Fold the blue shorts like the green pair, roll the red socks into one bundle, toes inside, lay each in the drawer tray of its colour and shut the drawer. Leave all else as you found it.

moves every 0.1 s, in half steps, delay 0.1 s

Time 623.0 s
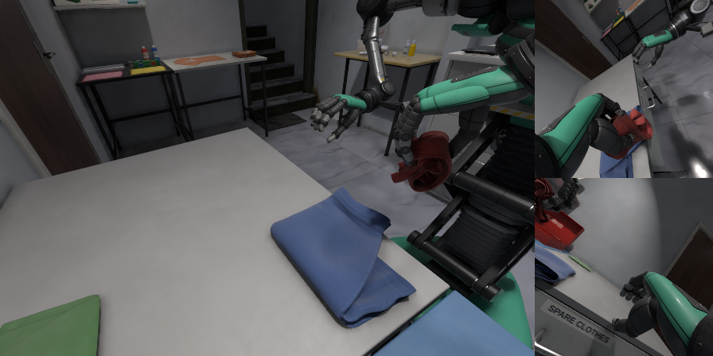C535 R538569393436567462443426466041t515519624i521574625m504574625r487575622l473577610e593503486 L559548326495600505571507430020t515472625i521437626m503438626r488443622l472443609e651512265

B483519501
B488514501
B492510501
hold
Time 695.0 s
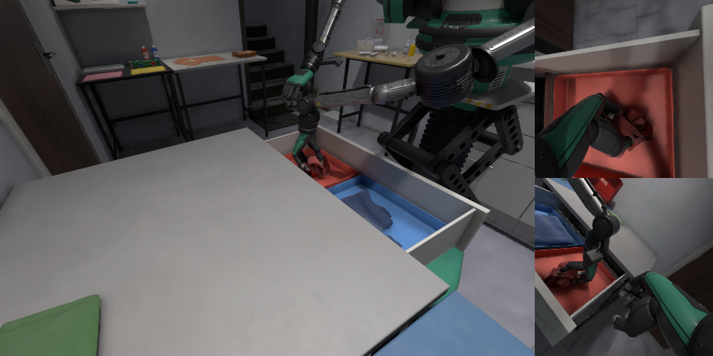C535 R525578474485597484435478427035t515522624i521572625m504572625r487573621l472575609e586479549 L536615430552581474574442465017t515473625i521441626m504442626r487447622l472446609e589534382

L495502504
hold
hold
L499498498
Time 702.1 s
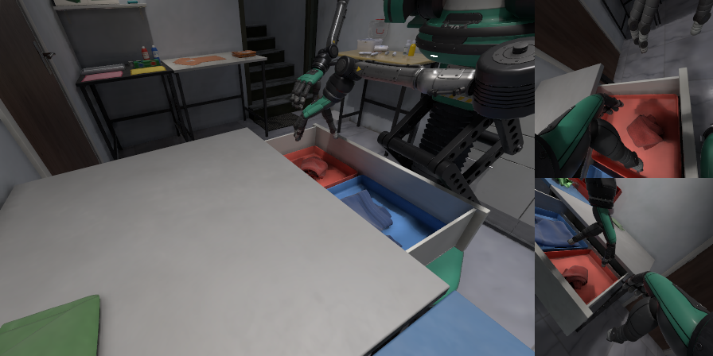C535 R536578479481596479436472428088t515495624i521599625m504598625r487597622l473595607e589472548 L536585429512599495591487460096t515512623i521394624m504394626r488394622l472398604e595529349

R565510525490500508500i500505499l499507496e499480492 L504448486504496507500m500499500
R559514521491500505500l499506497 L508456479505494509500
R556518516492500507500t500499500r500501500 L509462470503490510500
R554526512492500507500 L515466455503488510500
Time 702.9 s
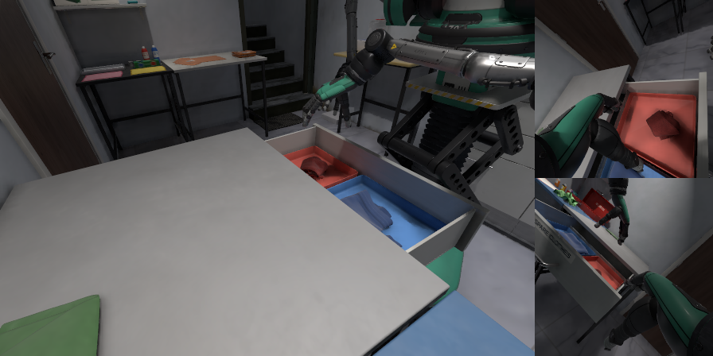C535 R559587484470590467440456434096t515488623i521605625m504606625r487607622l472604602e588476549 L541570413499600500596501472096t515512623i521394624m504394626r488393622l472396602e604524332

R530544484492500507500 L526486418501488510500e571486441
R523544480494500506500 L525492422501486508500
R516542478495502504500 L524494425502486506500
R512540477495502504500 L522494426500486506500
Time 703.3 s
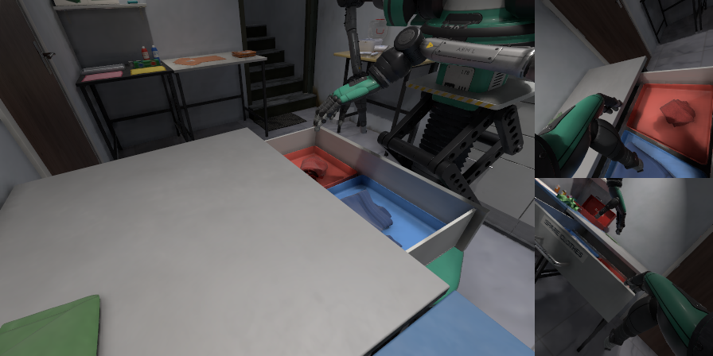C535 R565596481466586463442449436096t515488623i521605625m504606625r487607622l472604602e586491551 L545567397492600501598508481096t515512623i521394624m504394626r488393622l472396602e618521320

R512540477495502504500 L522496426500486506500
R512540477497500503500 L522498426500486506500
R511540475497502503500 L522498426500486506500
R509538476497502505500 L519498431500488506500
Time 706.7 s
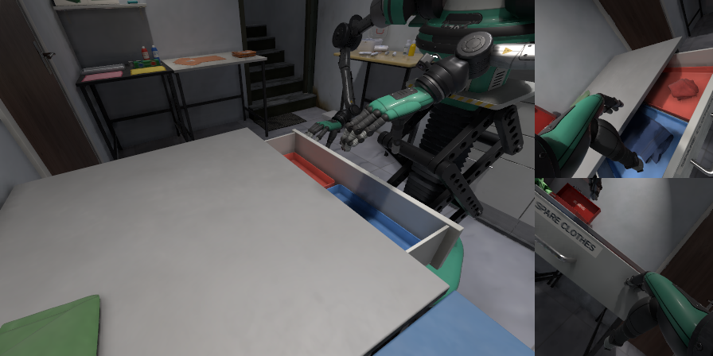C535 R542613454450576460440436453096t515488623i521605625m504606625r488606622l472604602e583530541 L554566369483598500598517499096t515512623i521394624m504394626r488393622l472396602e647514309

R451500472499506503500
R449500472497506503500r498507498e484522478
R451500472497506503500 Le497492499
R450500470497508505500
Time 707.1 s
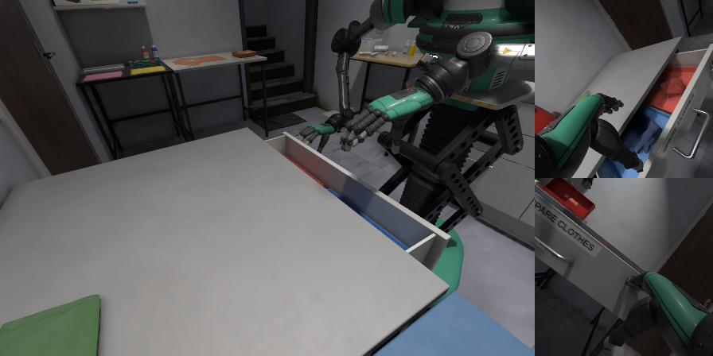C535 R532613448446575461439434457096t515488623i521605625m504606625r487607622l472604602e580535537 L554566369483598500598517499096t515512623i521394624m504394626r488393622l472396602e647514309

R451500472499508504500
R453500473499506503500
R457498476499506503500
R459498478497506503500r499505498
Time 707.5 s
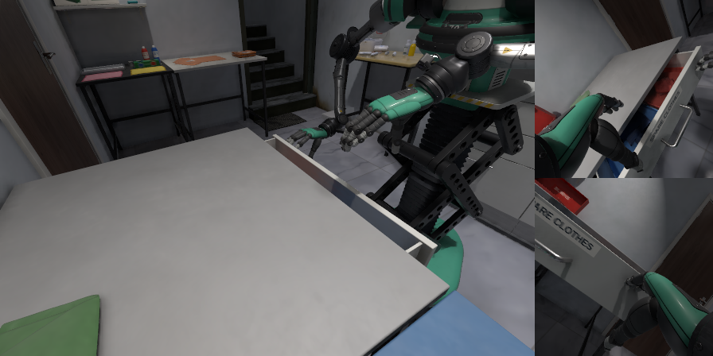C535 R524614444443573462439432460096t515488623i521605625m504606625r487608621l472604602e579539533 L554566369483598500598517499096t515512623i521394624m504394626r488393622l472396602e647513309

R463500478499506503500
R466500480499504503500r499504498
R467500481499504503500
R469500483
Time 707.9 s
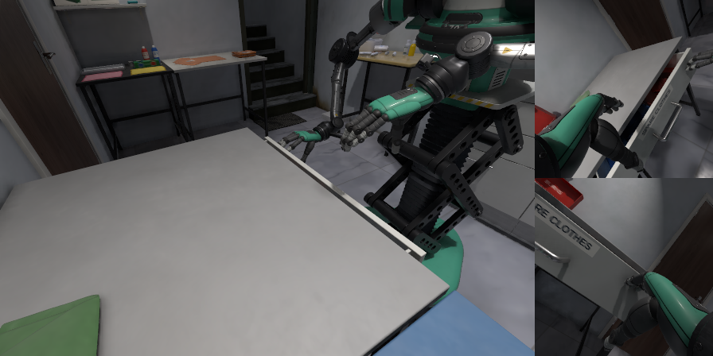C535 R517614439440571464439430463096t515488623i521605625m504606625r487608621l472604602e578542529 L553566369483598500598517499096t515512623i521394624m504394626r488393622l472396602e647513309

R472500484r500503499
R477498487
R480498490m501501500r500502500
R482498491500500500500m501502500
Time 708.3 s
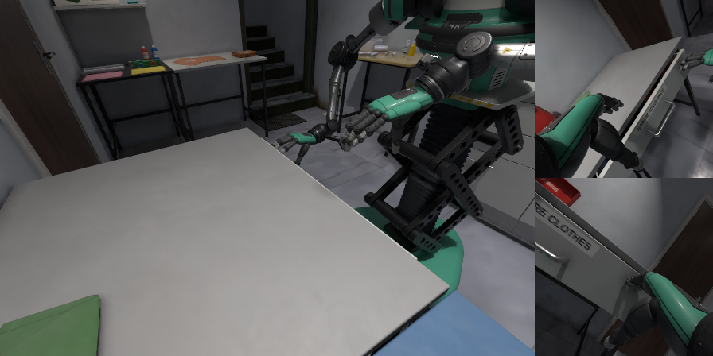C535 R512614436439571464439429464096t515488623i521605625m504605625r487609621l472604602e577544526 L553566369483598500598517499096t515512623i521394624m504394626r488393622l472396602e647513309

R485500492r501502500
R487500492r500501500
R487500494r500501500
R490500495
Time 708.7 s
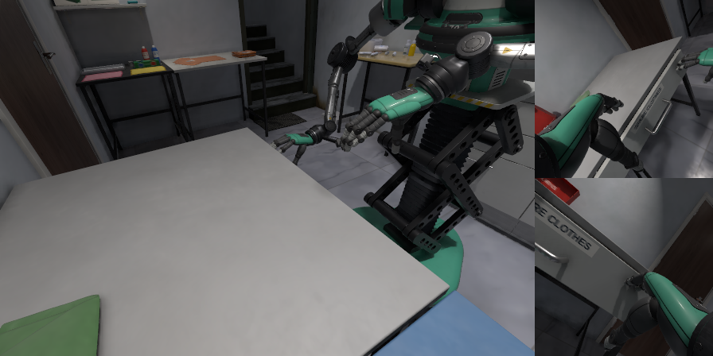C535 R509614435439570464439429464096t515488623i521605625m504606626r487609621l472604602e576545524 L553566369483598500598517499096t515512623i521394624m504394626r488393622l472396602e647513309

R490500495m500503500r501500500
Rm499503499
R494498496
hold
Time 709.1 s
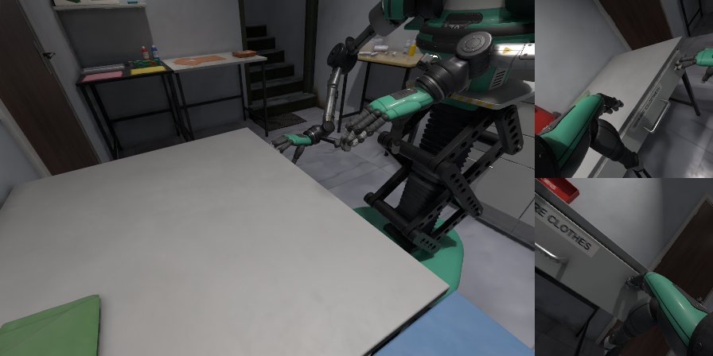C535 R507614434439570464439429464096t515488623i521605625m504606626r488608621l472604602e575546523 L553566369483598500598517499096t515512623i521394624m504394626r488393622l472396602e647513309

R497500499r500499500
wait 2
R495500497m500504500
R492500496
R492500496
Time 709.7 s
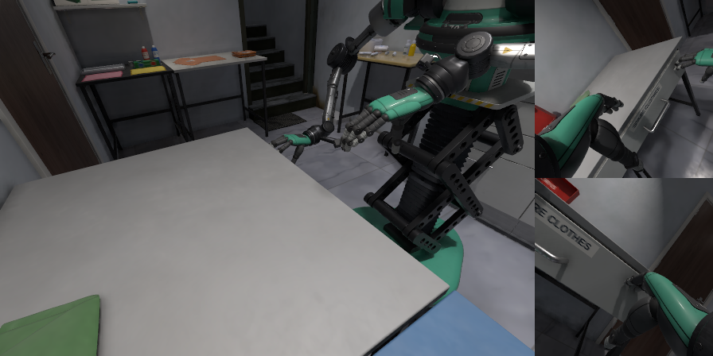C535 R507614434439570464439429464096t515488623i521605625m504605625r488607621l472604602e575546523 L554566369483598500598517499096t515512623i521394624m504394626r488393622l472396602e647513309

R492500496
R492500496
R492500496
R492500496m500505499
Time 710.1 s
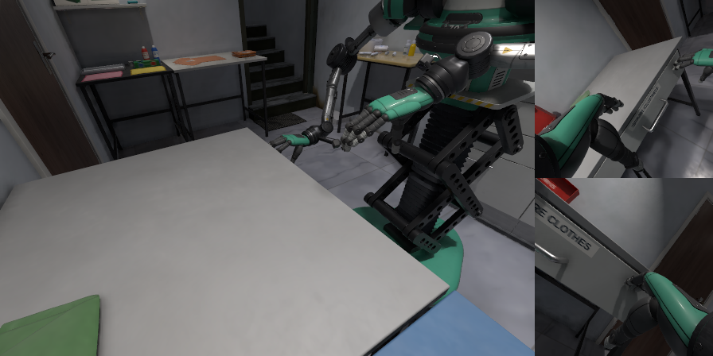C535 R505614433439570464439429464096t515488623i521605625m504605625r488607621l472604602e575546522 L553566369483598500598517499096t515512623i521394624m504394626r488393622l472396602e647513309

hold
hold
hold
R508500504m500507500e496492508
R523500512501498497500
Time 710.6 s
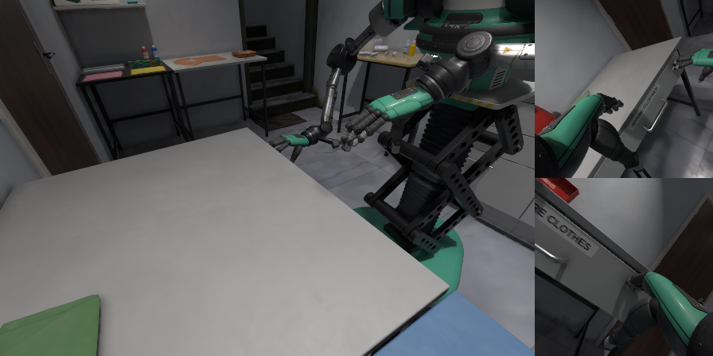C535 R505614433439570464440429464096t515488623i521605625m504605625r488607621l472604602e575546522 L554566369483598500598517499096t515512623i521394624m504394626r488393622l472396602e647513309

R545498523503496495500m500505499
R561494533503494495500m500497500
R567490537504494494500m500495500
R563486538504494492500
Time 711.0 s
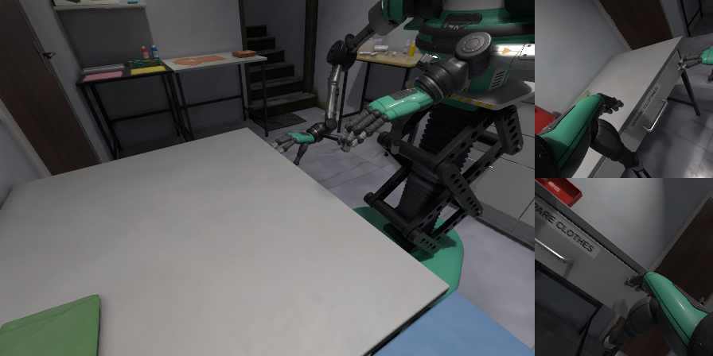C535 R513613437441572464439431462096t515488623i521605625m504611625r488607621l472604602e576543527 L553566368483599500598517499096t515512623i521394624m504394626r488393622l472396602e647513309

R557482540506494492500
R552476544506494492500
R547466548507492489500
R543462549505492490500
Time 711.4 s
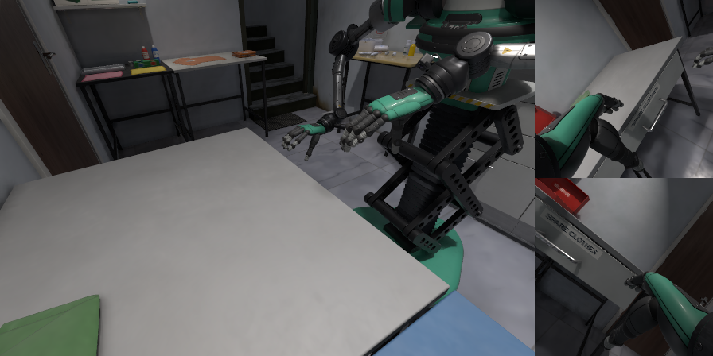C535 R525610445446576464437436457096t515488623i521605625m504607625r488607621l472604602e579534537 L553566369483598500598517499096t515512623i521394624m504394626r488393622l472396602e647513309

R533466542504494492500
R523476531503496495500
R509486516
hold
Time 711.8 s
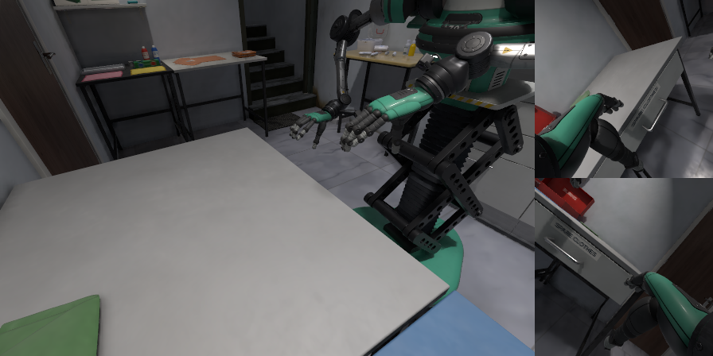C535 R532603454452581465435441452096t515488623i521605625m504607625r488607621l472604602e581521545 L553566369483598500598517499096t515512623i521394624m504394626r488393622l472396602e647513309

hold
hold
hold
hold
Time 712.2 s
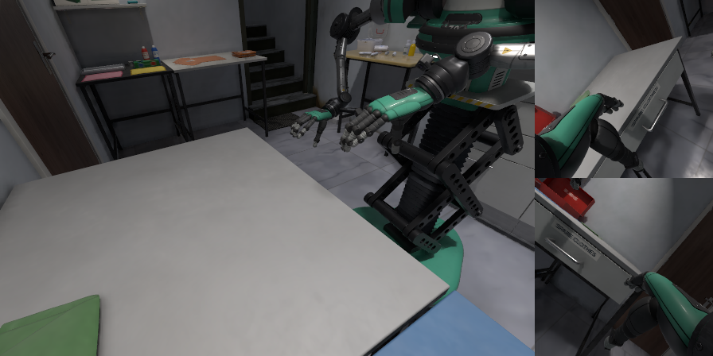C535 R533603454453581465435441452096t515488623i521605625m504607625r488607621l472604602e581521545 L553566369483598500598517499096t515512623i521394624m504394626r488393622l472396602e647513309

hold
hold
hold
hold
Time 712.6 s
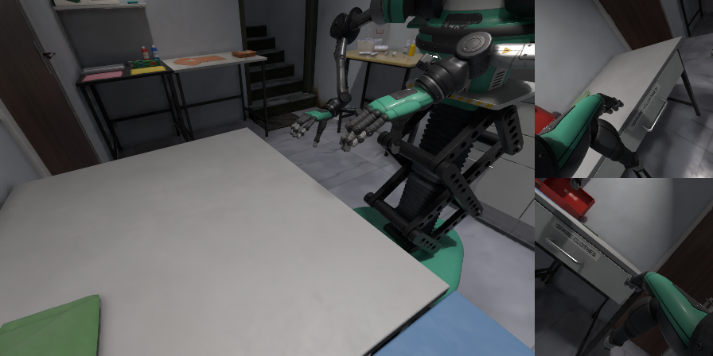C535 R532603454453581465435441452096t515488623i521605625m504607625r488607621l472604602e581521545 L553566369483598500598517499096t515512623i521394624m504394626r488393622l472396602e647513309

done
